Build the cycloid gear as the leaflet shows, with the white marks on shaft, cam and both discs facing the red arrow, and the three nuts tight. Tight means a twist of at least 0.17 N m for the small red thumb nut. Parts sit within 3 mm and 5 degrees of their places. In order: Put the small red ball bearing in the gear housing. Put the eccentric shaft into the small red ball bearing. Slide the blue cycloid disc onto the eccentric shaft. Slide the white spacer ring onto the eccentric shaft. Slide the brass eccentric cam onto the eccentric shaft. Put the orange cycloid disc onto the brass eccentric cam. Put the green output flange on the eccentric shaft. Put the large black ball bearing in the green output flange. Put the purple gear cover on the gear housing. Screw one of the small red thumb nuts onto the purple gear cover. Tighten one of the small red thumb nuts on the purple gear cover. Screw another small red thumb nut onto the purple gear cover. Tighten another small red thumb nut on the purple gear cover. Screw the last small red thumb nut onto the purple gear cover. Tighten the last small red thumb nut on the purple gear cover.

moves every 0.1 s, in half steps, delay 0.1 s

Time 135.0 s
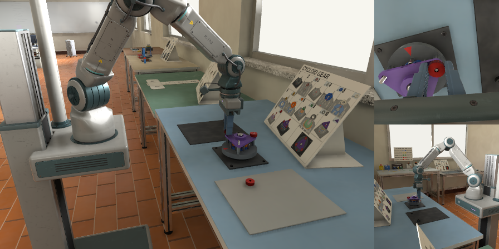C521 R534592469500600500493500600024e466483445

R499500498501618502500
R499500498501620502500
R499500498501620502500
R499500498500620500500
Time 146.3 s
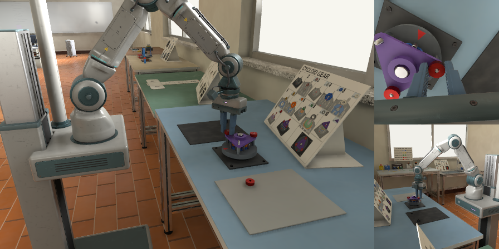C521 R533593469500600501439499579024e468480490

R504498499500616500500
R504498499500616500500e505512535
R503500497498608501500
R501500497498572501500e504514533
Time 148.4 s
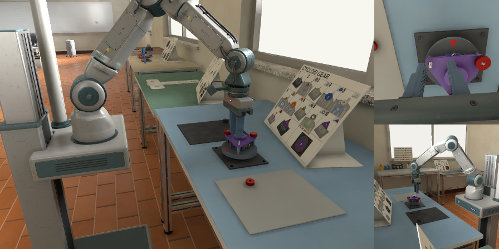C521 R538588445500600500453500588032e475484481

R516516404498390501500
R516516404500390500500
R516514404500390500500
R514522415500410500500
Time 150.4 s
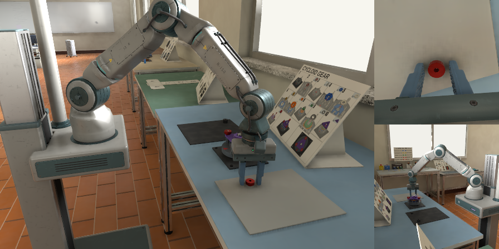C521 R543609414500600500400500498037e487498456

hold
hold
hold
R500482500
R500450500
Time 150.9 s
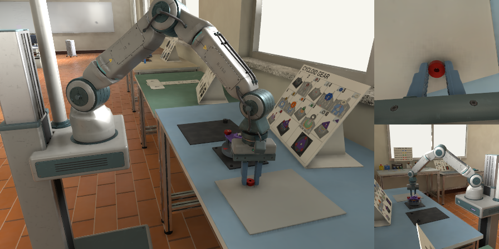C521 R543608414500600500400500498024e486497456

R499428509500488500500
R497426525500468500500
R496446534500440500500
R497468531500410500500
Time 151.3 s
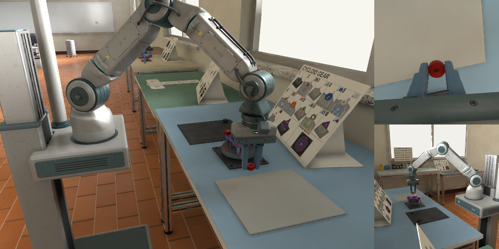C521 R543596417500600500401500484024e482492458

R496486523501392502500
R500490522501386502500
R498492522500386500500
R498490522500386500500
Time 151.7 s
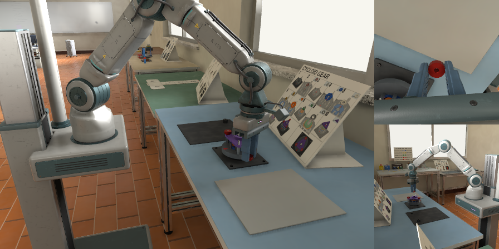C521 R542592423500600500446500416024e476487455

R496492523500386500500
R498492522500384500500
R498492522500384500500
R498490522500386500500
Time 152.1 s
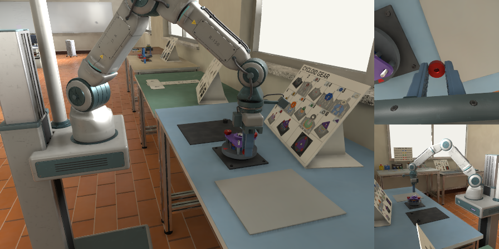C521 R542591427500600500523500403024e472485451

R499492524500386500500
R498490522500384500500
R498490522500384500500
R498490522500386500500
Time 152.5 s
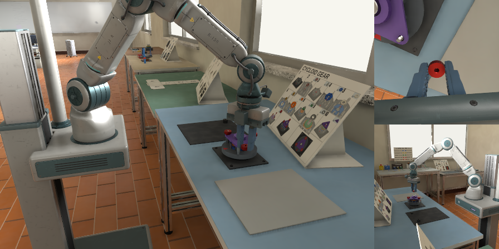C521 R541589432500600500586500449024e469484447

R497492525500386500500
R498492522500384500500
R498492522500384500500
R498492522500386500500
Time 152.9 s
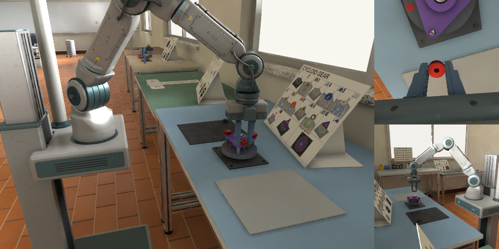C521 R541587436500600500596500527024e466483443

R498490522500386500500
R498490522500384500500
R496492523500384500500
R496492523502384499500
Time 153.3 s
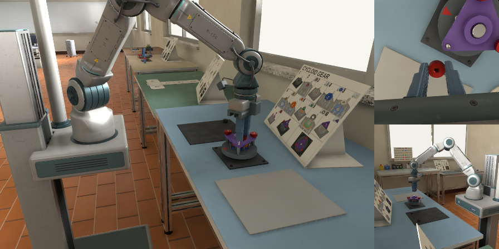C521 R541585440500600499556500583024e464484440

R498502527502406499500
R497518531500446500500
R499524530500480500500
R498514518500494500500
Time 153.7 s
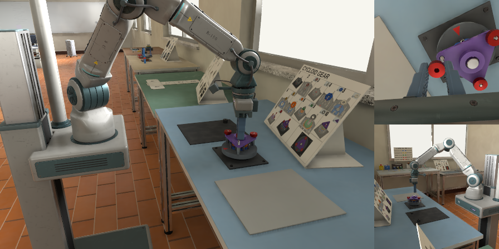C521 R540588447500600500505500600024e464485437

R500504504
hold
hold
hold
R499508498
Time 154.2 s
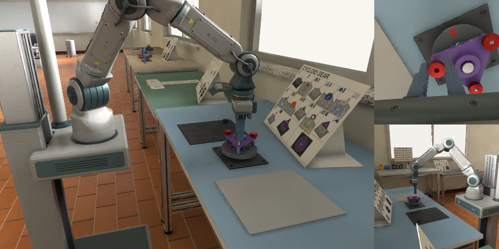C521 R540588447500600500504500600024e465486437

R498518501
R498524501
R500520500500508500500
R500512500500546500500
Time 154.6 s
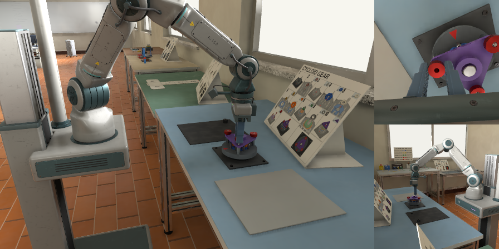C521 R540592447500600500505500600024e466487436

R500504500500588500500
R499504498501614502500
R499504498501620502500
R499504498501620502500
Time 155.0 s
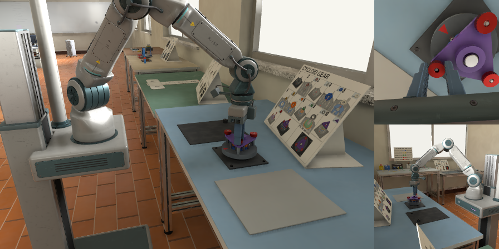C521 R540592447500600501560499580024e467485443

R499504498500620500500
R499504498498622501500
R499504498499622503500
R499504498501620502500
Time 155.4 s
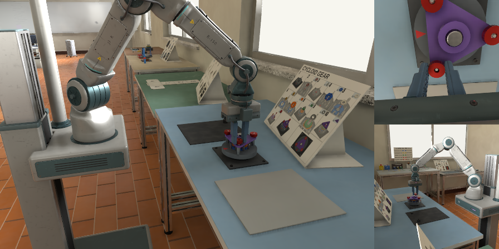C521 R540592447501600500600499510024e469483450

R499504498501620502500
R499504498500622500500
R499504498500622500500
R499504498501620502500e506500528
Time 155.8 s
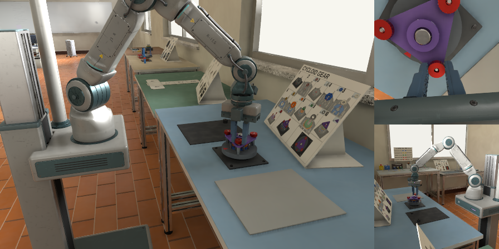C521 R540592447501600500581500441024e470482456

R499504498501620502500
R499502498501622502500
R499502498500622500500
R499502498500620500500
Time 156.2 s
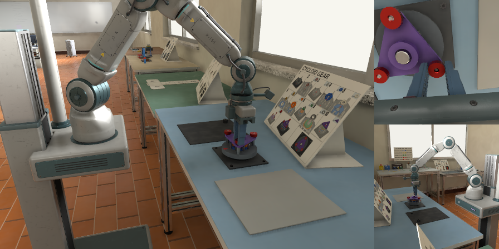C521 R540592447501600500501500400024e471481464

R499502498501620502500
R499502498501620502500
R499502498500620500500
R499502498500620500500
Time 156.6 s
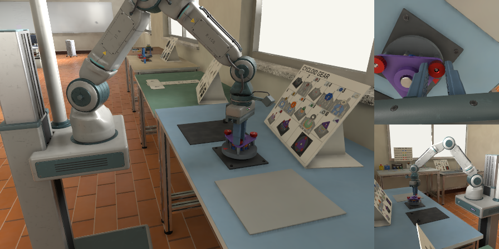C521 R540592447500600500427501432024e473482470

R499502498500620500500
R499502498500620500500
R499502498500620500500
R499502498500620500500
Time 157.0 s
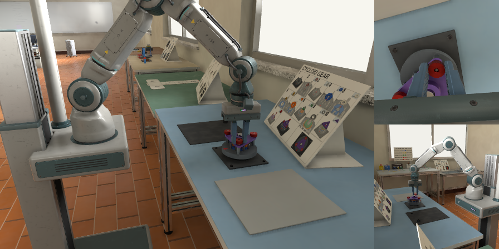C521 R540592447500600501400500508024e475483478

R499502498500618500500
R499500498500618500500
R499500498500620500500
R499500498500620500500
